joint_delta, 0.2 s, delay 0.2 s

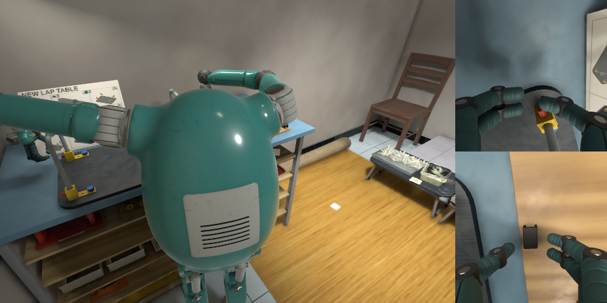R joints 92 39 -71 77 -94 88 -52, 549 -91 914, 2 0 -100, 32 -95 0, 45, tips 0 -32 145, 12 31 147, -12 30 146. L joints 73 97 -87 64 -52 72 -34, 410 617 906, 7 -22 -97, 98 -14 10, 18, tips 0 18 129, 12 -17 131, -12 -17 131. Torso joints 467. Base. Camera -604 87 1466, 82 -20 -54, -25 -97 -1

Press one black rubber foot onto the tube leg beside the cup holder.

R483487492484489481504489t500507500i500493500m500495500 L500500500501500500500500t500500500i500500500m500501500 B500500500
